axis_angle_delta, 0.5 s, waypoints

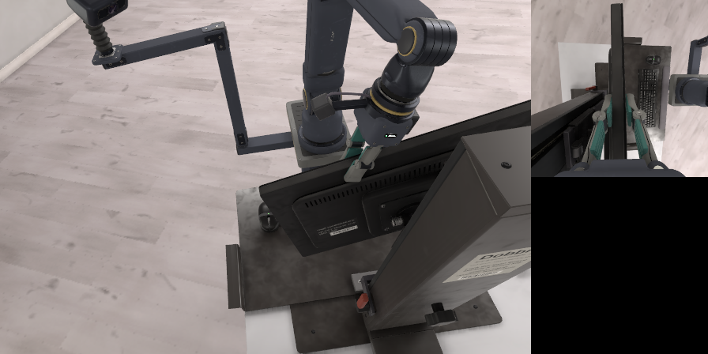R 466 -21 499, -9 -31 -95, -99 -5 11, 19. Camera 881 -149 959, -67 -2 -74, 9 99 -11

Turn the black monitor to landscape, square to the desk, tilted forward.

position: -3.2 3.3 1.3; rotation: -0.67 -0.74 0.03 18.7; gripper: 0.1
